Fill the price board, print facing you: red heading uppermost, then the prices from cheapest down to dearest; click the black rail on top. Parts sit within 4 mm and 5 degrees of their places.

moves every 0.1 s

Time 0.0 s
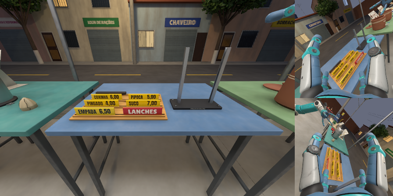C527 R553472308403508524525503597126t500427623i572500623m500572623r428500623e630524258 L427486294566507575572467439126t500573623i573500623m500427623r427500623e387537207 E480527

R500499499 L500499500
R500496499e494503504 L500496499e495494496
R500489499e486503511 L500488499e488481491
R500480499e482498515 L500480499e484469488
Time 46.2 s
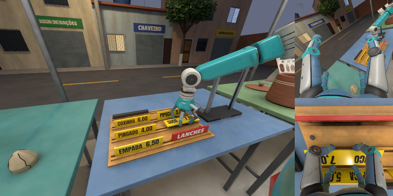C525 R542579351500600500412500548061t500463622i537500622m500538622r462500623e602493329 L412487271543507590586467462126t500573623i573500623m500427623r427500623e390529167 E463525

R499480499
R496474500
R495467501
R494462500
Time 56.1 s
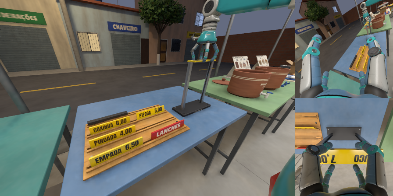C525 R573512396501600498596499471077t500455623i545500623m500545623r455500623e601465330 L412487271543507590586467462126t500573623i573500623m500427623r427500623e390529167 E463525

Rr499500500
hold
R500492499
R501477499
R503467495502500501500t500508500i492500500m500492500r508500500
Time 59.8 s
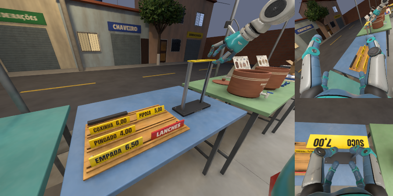C525 R583511386466566566586550494042t500472623i527500623m500528623r472500623e624440291 L412487271543507590586467462126t500573623i573500623m500427623r427500623e390529167 E463525

R501511496515499508500
R501508492515499508500e501503500
R501506489514499508500
R502504487513500508500
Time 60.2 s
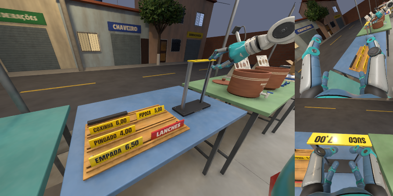C525 R583515383458546578580560507042t500472623i527500623m500528623r472500623e625442290 L412487271543507590586467462126t500573623i573500623m500427623r427500623e390529167 E463525

R503501486512500508500
R504498485512500508500
R504497485511500507500
R504496486509501506500
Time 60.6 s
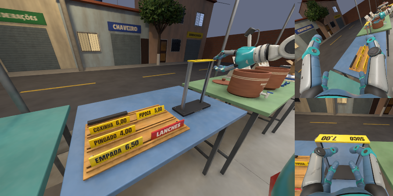C525 R584515377454527584572567518042t500472623i527500623m500528623r472500623e626443290 L412486271543507590586467462126t500573623i573500623m500427623r427500623e390529167 E463525

R503496487508501506500
R503496489506501505500
R503497491505500504500
R503497494503500502500
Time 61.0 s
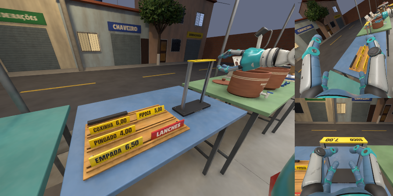C525 R586513372453516587568570524042t500472623i527500623m500528623r472500623e626443290 L412486271543507590586467462126t500573623i573500623m500427623r427500623e390529167 E463525

R501498497
hold
hold
R492498516
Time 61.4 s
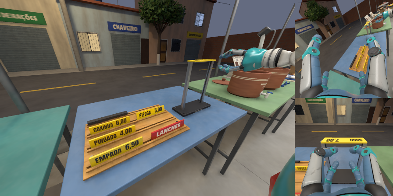C525 R586513371453515587567570524042t500472623i527500623m500528623r472500623e626443290 L412486271543507590586467462126t500573623i573500623m500427623r427500623e390529167 E463525

R483497531499500499500
R480497535498499499500
R483498531
R488499523499500500500
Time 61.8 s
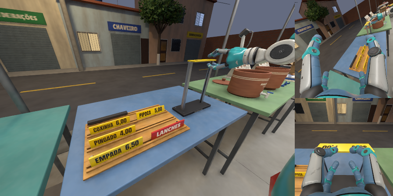C525 R579513385452517586568570524042t500472623i527500623m500528623r472500623e625447297 L412487271543507590586467462126t500573623i573500623m500427623r427500623e390529167 E463525

R491500517t500504500i497500500m500496500r503500500
R492501514t500505500i496500500m500495500r504500500
R493501513t500505500i496500500m500495500r504500500
R496500508t500505500i496500500m500495500r504500500
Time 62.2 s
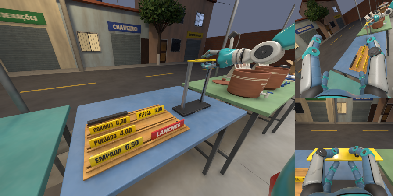C525 R575513392453517586568570523033t500477623i524500623m500524623r476500623e623450302 L412486271543507590586467462126t500573623i573500623m500427623r427500623e390529167 E463525

Rt500505500i496500500m500495500r504500500
Rt500505500i496500500m500495500r504500500
Rt500505500i496500500m500495500r504500500
Rt500505500i496500500m500495500r504500500
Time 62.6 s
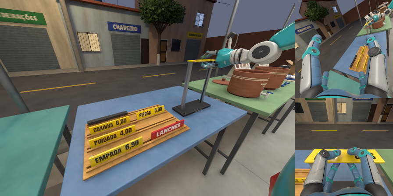C525 R574513392453517586568570523022t500483623i520500623m500518623r480500623e623450303 L412486271543507590586467462126t500573623i573500623m500427623r427500623e390529167 E463525

Rt500505500i496500500m500494500r504500500
Rt500505500i495500500m500494500r504500500
Rt500505500i495500500m500494500r505500500
Rt500505500i495500500r505500500
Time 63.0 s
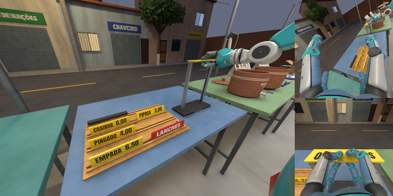C525 R574513392453517586568570523011t500488624i515500623m500513624r484500623e623450303 L412486271543507590586467462126t500573623i573500623m500427623r427500623e390529167 E463525

Rt500500499i495500500m500499499r505500500
Ri495500500r505500500
Ri495500500r500500499
R500497500t500509496i491500495m500487494r509500495
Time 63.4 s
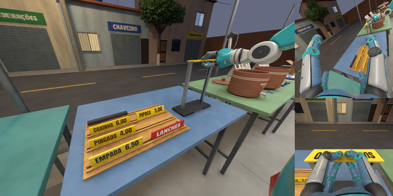C525 R574513392453517586568570523012t500488623i511500624m500513624r487500624e623450303 L412486271543507590586467462126t500573623i573500623m500427623r427500623e390529167 E463525

R500490500t500519490i478500484m500474483r523500484
R500481499t500525483i468500471m500464471r534500472
R501470498t500524482i467500470m500464469r534500471
R501461498e508490476
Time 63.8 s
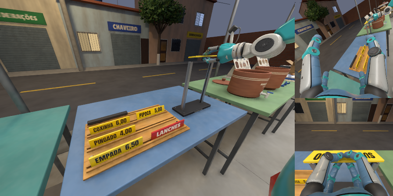C525 R575506392453517586568570523005t500492622i509500622m500510623r489500622e624447299 L412486271543507590586467462126t500573623i573500623m500427623r427500623e390529167 E463525

R501454498
R502450498
R502449498
R501451497
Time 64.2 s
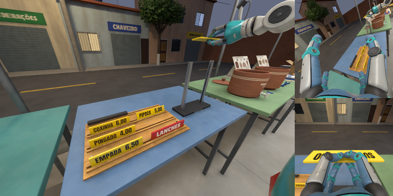C525 R575486392453517586568570523004t500492622i509500622m500510623r490500622e627443287 L412487271543507590586467462126t500573623i573500623m500427623r427500623e390529167 E463525

R501460498
R501471498
R501484499
hold
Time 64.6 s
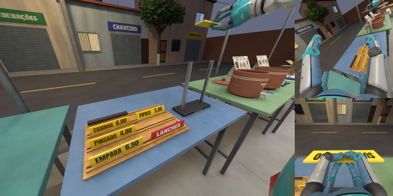C525 R575474391453517586568570523004t500492622i509500622m500510623r490500622e628442282 L412487271543507590586467462126t500573623i573500623m500427623r427500623e390529167 E463525

R500498500
hold
R500499500500500499500
R499499500501497494500
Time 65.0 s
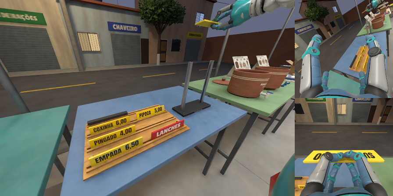C525 R575474391453518586569569524004t500492622i509500622m500510623r490500622e628441282 L412487271543507590586467462126t500573623i573500623m500427623r427500623e390529167 E463525

R500499501501495489500e510523500
R502500502501496489500e513534501
R501500501501496490500
R499500500501496491500
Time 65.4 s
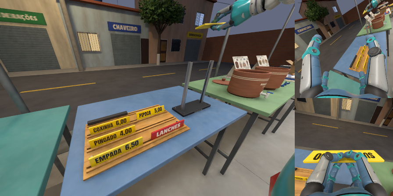C525 R575474392450524583577556530004t500492622i509500622m500510623r490500622e632454282 L412487271543507590586467462126t500573623i573500623m500427623r427500623e390529167 E463525

R499499500501496491500t500523483i467500469m500465470
R499500501501495488500
R499500501501493485500
R500500502502492483500
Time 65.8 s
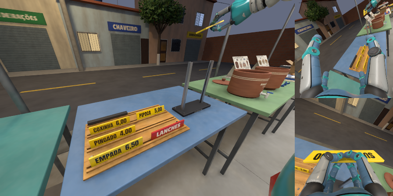C525 R575475392449533579583540537004t500492622i509500622m500510623r490500622e633458284 L412487271543507590586467462126t500573623i573500623m500427623r427500623e390529167 E463525

R499500501502492483500
R499500501502493483500
R499500501502493482500
R500500502502493482500
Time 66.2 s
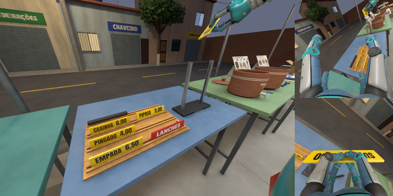C525 R574476393450544575586516548004t500492622i509500622m500510623r490500622e632457287 L412487271543507590586467462126t500573623i573500623m500427623r427500623e390529167 E463525

R499500502501492483500
R499500501501492483500
R499500501502493483500
R500501501502493482500
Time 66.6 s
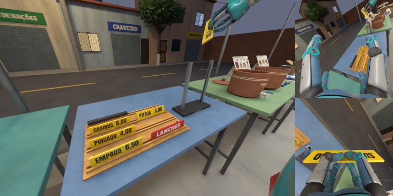C525 R574477394455555570582494558004t500492622i509500622m500510623r490500622e630456291 L412487271543507590586467462126t500573623i573500623m500427623r427500623e390529167 E463525

R499501501502492482500
R499501501502492483500
R499500501502493483500t500522484i467501468r533501472
R500500501502493482500
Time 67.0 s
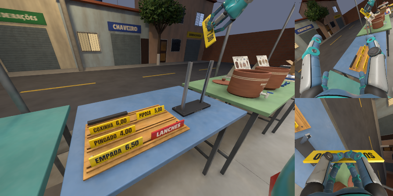C525 R574478394462564567570472566004t500492622i509500622m500510623r490500622e628454294 L412487271543507590586467462126t500573623i573500623m500427623r427500623e390529167 E463525

R499501500501493482500
R499501500501492483500
R499502501501492484500
R499503502500490485500
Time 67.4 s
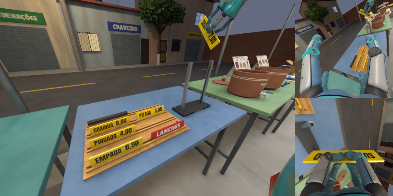C525 R573480395471571564552455573004t500492622i509500622m500510623r490500622e626452298 L412487271543507590586467462126t500573623i573500623m500427623r427500623e390529167 E463525

R499504502499488486500
R499505502498487486500
R499505501498487486500
R499504501498487486500i466501467m499465470r533501472
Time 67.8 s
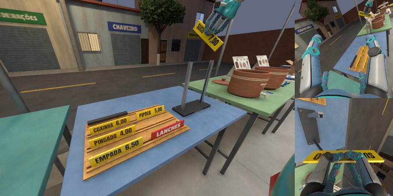C525 R573482395475578557527449582004t500492622i509500622m500510623r490500622e623451303 L412487271543507590586467462126t500573623i573500623m500427623r427500623e390529167 E463525

R499504501498487486500
R500504500498487486500
R500504500497487487500
R500504500497487487500
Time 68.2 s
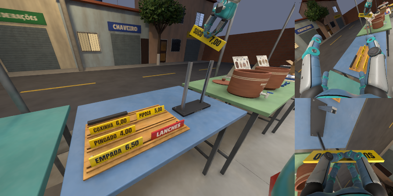C525 R573485396481585549500450586004t500492622i509500622m500510623r490500622e620450307 L412487271543507590586467462126t500573623i573500623m500427623r427500623e390529167 E463525

R499504500497486488500
R500504500497485489500
R500504500496485490500
R500504500495485490500
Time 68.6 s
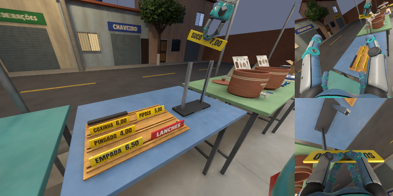C525 R573487396485590541473457586004t500492622i509500622m500510623r490500622e617450311 L412487271543507590586467462126t500573623i573500623m500427623r427500623e390529167 E463525

R500505500496485489500i466501466m499465470r533501472
R500505500496485489500i466501466m499465470r533501472
R500505500496484489500i466501466m499465470r533501472
R500504500496484490500i466501466m499465470r533501472
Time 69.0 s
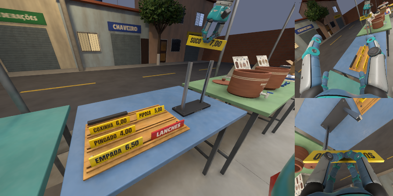C525 R573490396492594532447469579004t500492622i509500622m500510623r490500622e613450315 L412487271543507590586467462126t500573623i573500623m500427623r427500623e390529167 E463525

R500504500495485490500i466501466m499465470r533501472
R500505500495485491500i466501466m499465470r533501472
R500505500494484492500i466501466m499465470r533501472
R500505500493483493500t500522485i466501466m499465471r533501472e489497508
